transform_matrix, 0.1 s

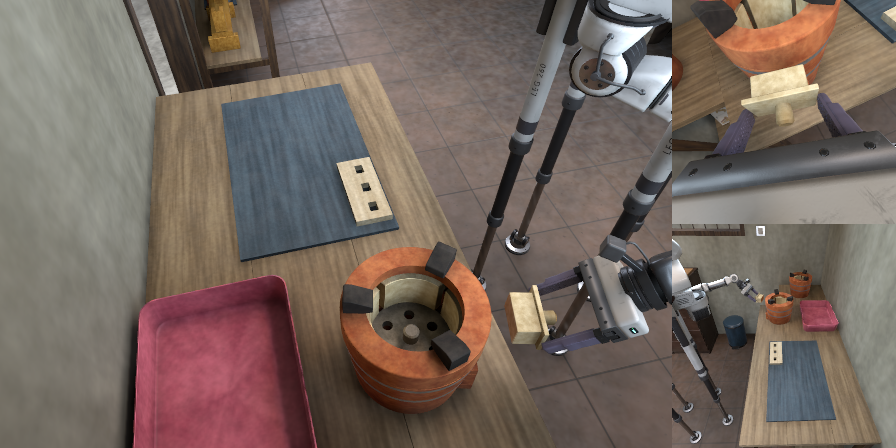R 700 185 171, 52 -56 -64, -73 -68 0, 83. Base. Camera 1158 250 834, -43 -49 -76, -71 70 -5
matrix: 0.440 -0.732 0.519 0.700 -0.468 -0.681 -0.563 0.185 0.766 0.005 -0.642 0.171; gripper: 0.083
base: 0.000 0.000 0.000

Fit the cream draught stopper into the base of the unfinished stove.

matrix: 0.440 -0.732 0.520 0.700 -0.468 -0.681 -0.563 0.185 0.766 0.005 -0.643 0.113; gripper: 0.073
